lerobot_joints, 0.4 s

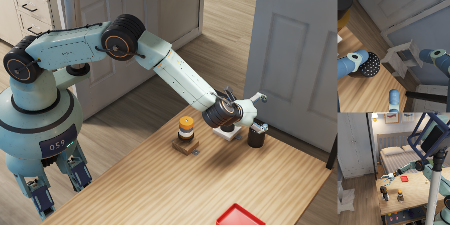R joints -28 55 71 -101 -48 119, 536 508 158, 0 86 -51, 87 26 42, 83, tips 0 -50 146, 43 25 147, -43 25 147. Torso joints 295. Base. Camera 1133 -479 1084, -56 53 -64, 69 72 0
{"j1.pos": -27.7, "j2.pos": 55.3, "j3.pos": 71.1, "j4.pos": -101.1, "j5.pos": -48.5, "j6.pos": 119.5, "grip.pos": 59, "thumb_x.pos": 0.0, "thumb_y.pos": -49.5, "thumb_z.pos": 146.4, "index_x.pos": 43.0, "index_y.pos": 25.1, "index_z.pos": 146.7, "middle_x.pos": -42.8, "middle_y.pos": 25.0, "middle_z.pos": 146.7, "t1.pos": 295.5, "forward.pos": 0.0, "left.pos": 0.0, "turn_left.pos": 0.0}

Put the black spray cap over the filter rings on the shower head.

{"j1.pos": -27.2, "j2.pos": 61.4, "j3.pos": 63.0, "j4.pos": -105.3, "j5.pos": -53.7, "j6.pos": 120.1, "grip.pos": 59, "thumb_x.pos": 0.0, "thumb_y.pos": -49.6, "thumb_z.pos": 146.3, "index_x.pos": 43.5, "index_y.pos": 25.1, "index_z.pos": 146.7, "middle_x.pos": -42.6, "middle_y.pos": 24.8, "middle_z.pos": 146.7, "t1.pos": 295.5, "forward.pos": 0.0, "left.pos": 0.0, "turn_left.pos": 0.0}
